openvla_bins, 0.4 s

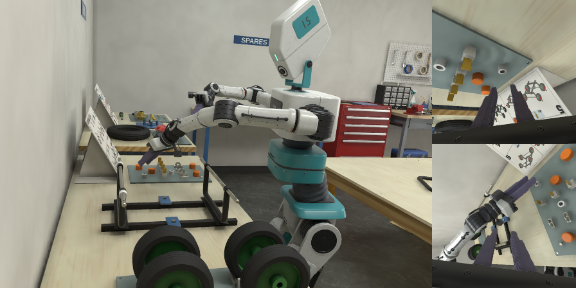R -104 -86 1665, -32 68 -66, 16 72 67, 31. L -312 79 1648, -63 56 54, -56 15 -81, 31. Base. Camera 533, 8 -97 -22

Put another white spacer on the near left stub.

128 128 128 128 128 128 61 127 143 130 128 128 128 61 128 128 128
